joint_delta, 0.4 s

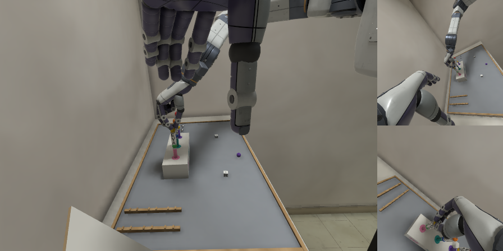R joints 92 48 -114 111 44 -55 80, 561 -185 187, 0 0 -100, 100 6 0, 2, tips 14 38 124, 24 52 124, 6 58 126, -10 41 58, -22 41 52. L joints 42 49 -24 120 88 -75 -15, 479 151 363, 11 -23 -97, -40 88 -26, 96, tips 15 12 123, 21 -106 124, 4 -106 125, -13 -107 122, -28 -104 102. Torso joints 851. Base. Camera 493 349 408, 3 -92 -39, -100 -1 -7

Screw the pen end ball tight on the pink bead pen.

R484444523489506335700498t503515495i499497499m500489495r499501498l500501500 L502499499499500499501500 B500500500
